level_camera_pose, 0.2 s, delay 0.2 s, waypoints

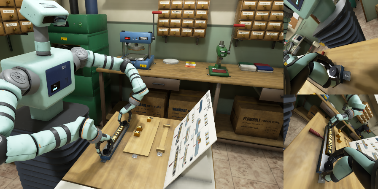R -161 595 709, 0 100 -1, 67 1 75, 36, tips 13 16 104, 20 65 105, 5 64 105. L -86 593 964, 1 100 1, 83 -2 55, 35, tips 13 -16 104, 20 -64 105, 5 -63 106. Base. Camera 631, 1 40 92, 100 -1 0
R460649427500600499567501575036t500500500i500500500m500500500 L479648491501600501583498555035t500500500i500500500m500500500 B500500500

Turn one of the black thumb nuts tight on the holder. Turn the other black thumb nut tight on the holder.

R461649427500600500486500599036i500498500 L478648492500600501510499600036 B501500500
